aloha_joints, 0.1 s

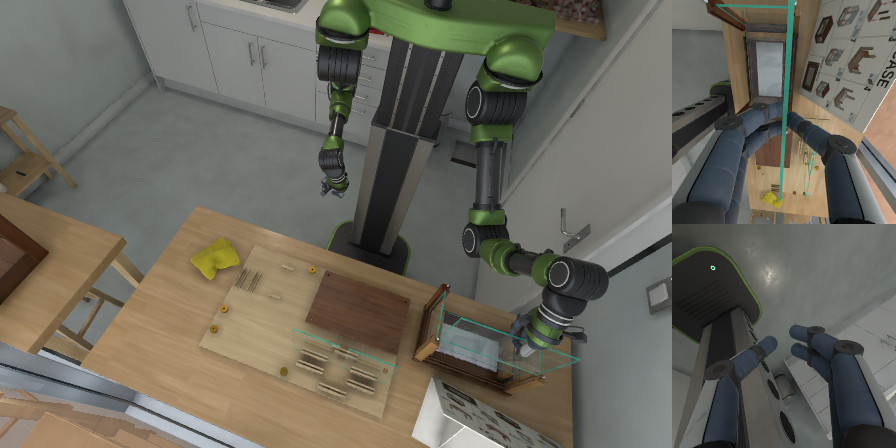R joints -12 -52 135 20 -82 124, 93 -212 891, -31 -30 -90, -28 -88 39, 13, tips 0 -16 146, 12 14 147, -12 15 146. L joints 24 41 102 14 -110 162, 603 430 1226, -8 3 -100, 100 -4 -8, 0, tips 0 9 145, 12 -6 146, -12 -5 146. Torso joints 716. Base. Camera 982 57 2038, -53 -14 -83, -34 94 6
[0.411, 0.722, 1.784, 0.252, -1.914, 2.836, 0.00, 0.000, 0.009, 0.145, 0.012, -0.006, 0.146, -0.012, -0.005, 0.146, -0.218, -0.912, 2.362, 0.347, -1.435, 2.163, 0.11, 0.000, -0.016, 0.146, 0.012, 0.014, 0.147, -0.012, 0.015, 0.146, 0.716, 0.000, 0.000, 0.000]

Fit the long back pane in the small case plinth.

[0.412, 0.717, 1.782, 0.244, -1.901, 2.825, 0.00, 0.000, -0.014, 0.133, 0.012, 0.017, 0.131, -0.012, 0.017, 0.133, -0.216, -0.913, 2.361, 0.348, -1.435, 2.161, 0.11, 0.000, -0.016, 0.146, 0.012, 0.015, 0.146, -0.012, 0.015, 0.146, 0.717, 0.000, 0.000, 0.000]
